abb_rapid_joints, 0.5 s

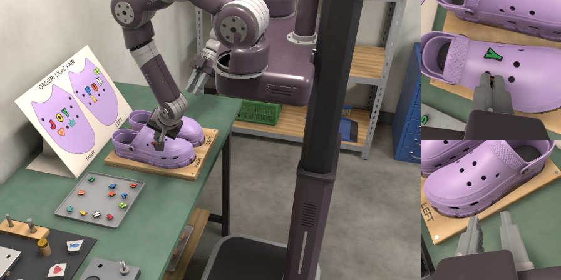R joints 34 44 71 70 -95 -45 -13, 328 -182 141, 28 65 -70, 94 -33 7, 24. L joints -3 57 52 97 -26 -59 -66, 342 89 120, 44 -40 -80, -89 -11 -44, 4. Torso joints 933. Base. Camera -174 1099 903, 26 -77 -58, -95 -31 -1
T_ROB_R: MoveAbsJ [34.0,44.1,71.0,70.3,-95.3,-44.5,-13.1], vmax, fine, tool0;
T_ROB_R: g_MoveTo 24.0;
T_ROB_L: MoveAbsJ [-3.2,56.9,52.2,97.0,-26.3,-58.8,-65.8], vmax, fine, tool0;
T_ROB_L: g_MoveTo 3.6;
Set_torso [932.8];
Set_base [0.0,0.0,0.0];

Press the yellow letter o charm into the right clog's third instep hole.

T_ROB_R: MoveAbsJ [33.9,44.1,70.9,70.3,-95.4,-44.4,-12.8], vmax, fine, tool0;
T_ROB_L: MoveAbsJ [-2.8,56.9,50.0,96.3,-30.0,-54.8,-63.7], vmax, fine, tool0;
T_ROB_L: g_MoveTo 6.6;
Set_base [0.2,0.1,0.0];
